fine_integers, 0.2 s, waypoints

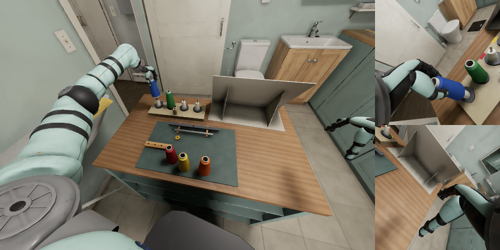R 488 -291 233, 0 0 -100, 99 15 0, 81, tips 13 -10 103, 18 89 104, 3 90 105. L 678 468 198, 0 0 -100, -100 4 0, 30, tips 13 -17 104, 17 -59 105, 4 -60 105. Base. Camera 142 31 558, 61 27 -74, 36 -93 -5
48777,-29114,23311,20419,23847,23,8060,1266,-1036,10330,1783,8899,10428,339,8962,10528,67791,46821,19831,-21725,22677,-27,2963,1300,-1713,10440,1749,-5863,10499,379,-6009,10515,0,0,0

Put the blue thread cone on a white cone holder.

48758,-29092,23320,20418,23847,22,8060,1258,-1031,10331,1785,8896,10429,337,8961,10529,67822,46805,17726,-21734,22678,-28,1472,1372,-3033,10156,1692,-4978,10314,411,-5432,10333,9,-2,0
